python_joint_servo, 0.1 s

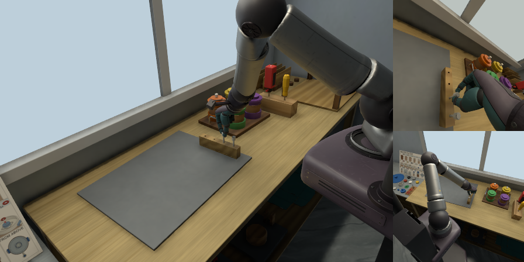R joints -51 55 -46 111 -58 -16 101, 555 94 99, 0 0 -100, 99 -16 0, 1, tips 15 36 124, 16 61 125, 6 44 69, -10 40 60, -21 40 55. Torso joints 731. Base. Camera -215 655 645, 76 -43 -49, -52 -85 -5
arm.servo_j([-0.896, 0.967, -0.809, 1.942, -1.009, -0.281, 1.759])
arm.gripper.move(0.001)
arm.move_thumb(0.015, 0.036, 0.124)
arm.move_index(0.016, 0.061, 0.125)
arm.move_middle(0.006, 0.044, 0.069)
arm.move_ring(-0.010, 0.040, 0.060)
arm.move_little(-0.021, 0.040, 0.055)
torso.move(0.731)
base.move(0.000, 0.000, 0.000)

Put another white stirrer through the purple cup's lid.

arm.servo_j([-0.844, 0.831, -0.742, 1.953, -1.167, -0.186, 1.817])
arm.gripper.move(0.000)
arm.move_thumb(0.016, 0.042, 0.122)
arm.move_index(0.016, 0.054, 0.123)
arm.move_middle(0.006, 0.044, 0.066)
arm.move_ring(-0.010, 0.041, 0.059)
arm.move_little(-0.021, 0.040, 0.053)
